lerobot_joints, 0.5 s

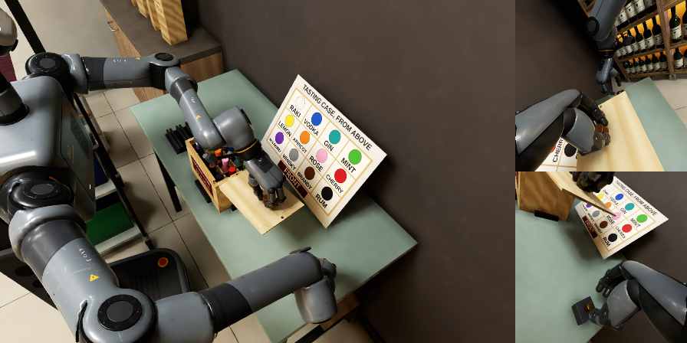R joints 66 86 -87 88 132 -38 -54, 580 -402 77, 1 1 -100, 68 73 1, 32, tips 17 23 124, 26 71 124, 6 71 125, -13 40 66. L joints 75 24 -68 97 58 -60 31, 532 -192 194, 2 -2 -100, -52 85 -3, 12, tips 16 -32 123, 25 -58 124, 6 -62 124, -14 -43 56. Torso joints 653. Base. Camera 348 -656 911, 21 60 -77, 94 -34 -1
{"right_j1.pos": 66.3, "right_j2.pos": 86.4, "right_j3.pos": -86.6, "right_j4.pos": 88.5, "right_j5.pos": 132.2, "right_j6.pos": -37.8, "right_j7.pos": -54.4, "right_grip.pos": 33, "right_thumb_x.pos": 16.6, "right_thumb_y.pos": 22.6, "right_thumb_z.pos": 123.8, "right_index_x.pos": 25.7, "right_index_y.pos": 70.9, "right_index_z.pos": 124.4, "right_middle_x.pos": 5.6, "right_middle_y.pos": 70.8, "right_middle_z.pos": 124.9, "right_ring_x.pos": -13.1, "right_ring_y.pos": 40.3, "right_ring_z.pos": 66.3, "left_j1.pos": 74.5, "left_j2.pos": 23.6, "left_j3.pos": -68.3, "left_j4.pos": 96.9, "left_j5.pos": 58.4, "left_j6.pos": -59.7, "left_j7.pos": 31.3, "left_grip.pos": 12, "left_thumb_x.pos": 16.4, "left_thumb_y.pos": -31.9, "left_thumb_z.pos": 123.0, "left_index_x.pos": 24.5, "left_index_y.pos": -58.0, "left_index_z.pos": 123.7, "left_middle_x.pos": 5.6, "left_middle_y.pos": -62.3, "left_middle_z.pos": 124.0, "left_ring_x.pos": -13.5, "left_ring_y.pos": -42.6, "left_ring_z.pos": 56.3, "t1.pos": 653.1, "forward.pos": 0.0, "left.pos": 0.0, "turn_left.pos": 0.0}

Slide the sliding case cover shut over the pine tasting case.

{"right_j1.pos": 65.7, "right_j2.pos": 85.6, "right_j3.pos": -86.8, "right_j4.pos": 88.0, "right_j5.pos": 131.7, "right_j6.pos": -36.9, "right_j7.pos": -54.4, "right_grip.pos": 33, "right_thumb_x.pos": 16.7, "right_thumb_y.pos": 22.6, "right_thumb_z.pos": 123.7, "right_index_x.pos": 25.3, "right_index_y.pos": 71.0, "right_index_z.pos": 124.4, "right_middle_x.pos": 5.6, "right_middle_y.pos": 70.9, "right_middle_z.pos": 124.8, "right_ring_x.pos": -13.3, "right_ring_y.pos": 40.3, "right_ring_z.pos": 66.4, "left_j1.pos": 73.7, "left_j2.pos": 23.6, "left_j3.pos": -68.7, "left_j4.pos": 96.7, "left_j5.pos": 57.5, "left_j6.pos": -58.8, "left_j7.pos": 31.2, "left_grip.pos": 0, "left_thumb_x.pos": 18.5, "left_thumb_y.pos": -50.5, "left_thumb_z.pos": 116.3, "left_index_x.pos": 24.5, "left_index_y.pos": -51.9, "left_index_z.pos": 121.7, "left_middle_x.pos": 5.6, "left_middle_y.pos": -51.0, "left_middle_z.pos": 118.9, "left_ring_x.pos": -13.3, "left_ring_y.pos": -41.9, "left_ring_z.pos": 57.0, "t1.pos": 653.2, "forward.pos": 0.0, "left.pos": 0.0, "turn_left.pos": 0.0}
